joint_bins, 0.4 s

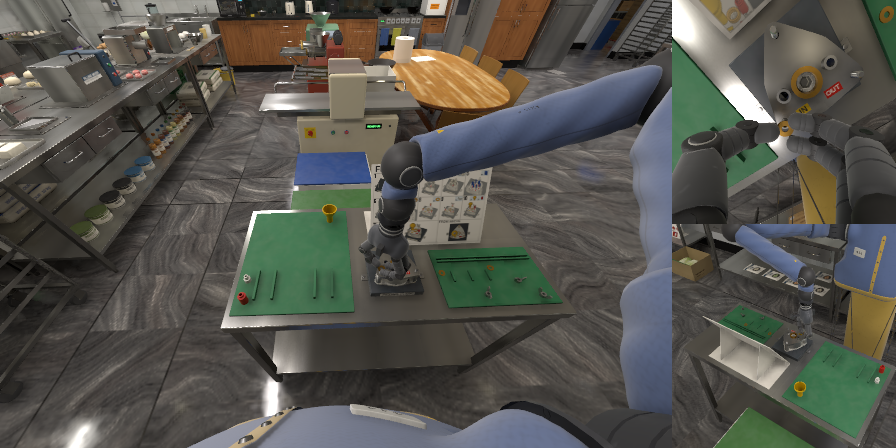R joints 103 38 -114 135 -72 -5 -46, 527 -155 100, 1 -1 -100, -63 -77 0, 8, tips 0 -17 159, 15 14 160, -15 14 160. Torso joints 786. Base. Camera 136 -8 721, 68 -2 -73, -3 -100 0

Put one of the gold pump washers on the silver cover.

127 128 128 127 128 127 128 0 128 128 128 128 128 128 128 128 128 128 128 128 128
